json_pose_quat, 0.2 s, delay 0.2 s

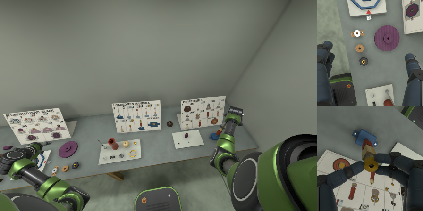R 501 -602 196, -7 7 -99, -56 83 10, 15, tips 0 -17 129, 12 16 130, -12 14 130. L 449 677 269, 15 34 -93, 97 -23 8, 126, tips 0 75 145, 12 -74 147, -12 -74 147. Base. Camera 110 -12 1037, 63 -9 -77, -15 -99 0
{"right": {"position": [0.501, -0.602, 0.196], "rotation": [0.024, 0.292, -0.955, -0.046], "gripper": 0.015, "thumb": [0.000, -0.017, 0.129], "index": [0.012, 0.016, 0.130], "middle": [-0.012, 0.014, 0.130]}, "left": {"position": [0.449, 0.677, 0.269], "rotation": [0.087, -0.765, -0.615, -0.171], "gripper": 0.126, "thumb": [0.000, 0.075, 0.145], "index": [0.012, -0.074, 0.147], "middle": [-0.012, -0.074, 0.147]}, "base": [0.000, 0.000, 0.000]}

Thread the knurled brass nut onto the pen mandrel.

{"right": {"position": [0.499, -0.601, 0.196], "rotation": [0.006, -0.020, -0.999, -0.041], "gripper": 0.000, "thumb": [0.000, -0.011, 0.126], "index": [0.012, 0.011, 0.128], "middle": [-0.012, 0.011, 0.128]}}
